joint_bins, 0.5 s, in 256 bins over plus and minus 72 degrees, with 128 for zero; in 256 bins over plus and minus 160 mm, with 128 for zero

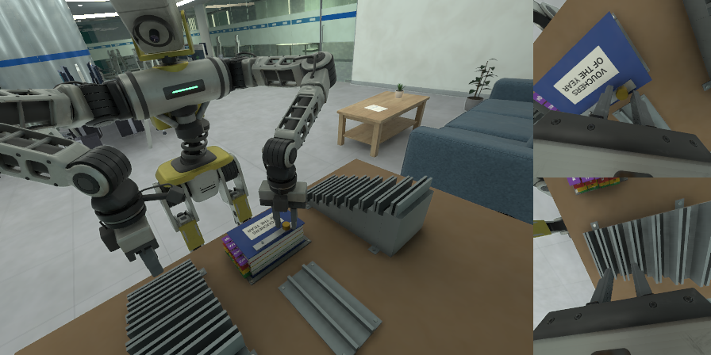R joints 114 51 -126 107 -80 70 -41, 427 -250 183, 0 0 -100, 100 1 0, 32. L joints 92 19 -114 89 -87 67 -161, 450 61 100, 0 0 -100, 77 64 0, 32. Torso joints 465. Base. Camera 823 -216 544, -71 45 -54, 59 80 -11

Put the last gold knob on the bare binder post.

128 128 128 128 128 128 128 74 129 128 126 128 130 126 228 74 129 128 128 128
